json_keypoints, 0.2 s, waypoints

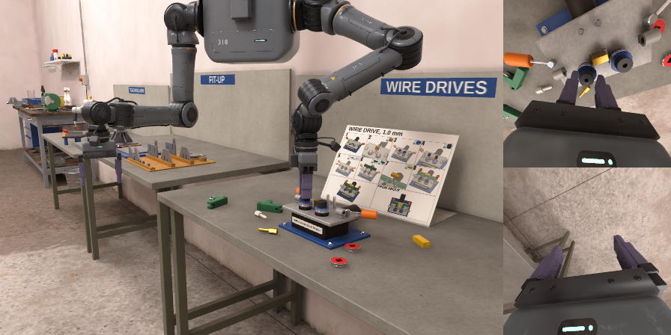R 407 -367 137, 4 1 -100, 65 -76 2, 94. L 318 259 119, 1 0 -100, 95 32 1, 33. Base. Camera 1463 452 442, -93 -29 -21, -29 96 -1
{"right": {"points": [402.7, -367.6, 256.9, 370.0, -323.4, 136.0, 444.5, -409.6, 138.0]}, "left": {"points": [317.3, 258.7, 239.3, 342.9, 267.4, 119.5, 292.9, 250.3, 119.2]}, "base": [0.0, 0.0, 0.000]}

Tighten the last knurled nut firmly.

{"right": {"points": [402.6, -367.7, 257.0, 369.9, -323.5, 136.1, 444.4, -409.7, 138.1]}, "left": {"points": [317.5, 258.4, 238.3, 336.0, 278.1, 118.5, 299.9, 239.5, 118.2]}, "base": [0.1, -0.3, 0.000]}
